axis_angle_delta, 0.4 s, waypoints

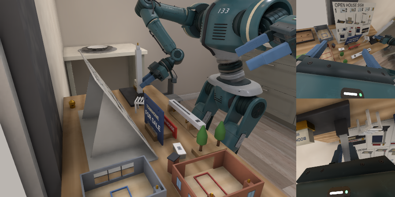R 444 -42 94, 84 -1 -54, 0 100 -1, 21. L 356 431 302, 69 -47 -54, -55 -84 3, 110. Base. Camera 722 765 394, -33 -86 -40, -93 36 -1

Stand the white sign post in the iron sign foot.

right position: 0.1 0.0 -0.5; rotation: 0.28 -0.78 0.56 0.2; gripper: 0.0
left position: 0.0 0.0 0.0
base: 0.0 0.0 0.0
